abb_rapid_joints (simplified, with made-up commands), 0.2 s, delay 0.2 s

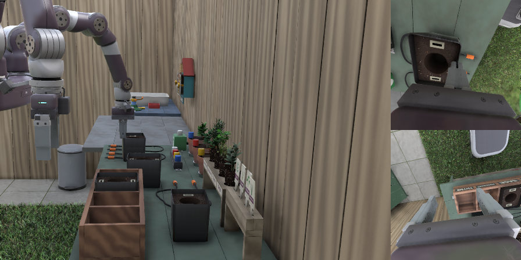R joints 51 22 23 112 0 23 -51, 273 -446 263, 0 1 -100, 0 100 1, 94. L joints 36 58 23 75 0 23 58, 415 449 106, 1 0 -100, -100 -8 -1, 3. Torso joints 866. Base. Camera 454 -1405 495, 15 97 -19, 99 -14 4
T_ROB_R: MoveAbsJ [50.7,22.4,23.1,111.5,0.5,23.5,-51.2], v10, fine, tool0;
T_ROB_R: g_MoveTo 94.0;
T_ROB_L: MoveAbsJ [36.3,58.0,23.0,75.4,0.2,23.0,57.8], v10, fine, tool0;
T_ROB_L: g_MoveTo 2.8;
Set_torso [865.8];
Set_base [0.0,0.0,0.0];

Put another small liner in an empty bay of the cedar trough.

T_ROB_R: MoveAbsJ [50.9,22.3,23.2,111.6,0.6,23.4,-51.4], v10, fine, tool0;
T_ROB_L: MoveAbsJ [37.1,49.9,23.9,81.2,3.3,22.2,49.4], v200, fine, tool0;
T_ROB_L: g_MoveTo 3.8;
Set_base [0.0,0.1,0.0];
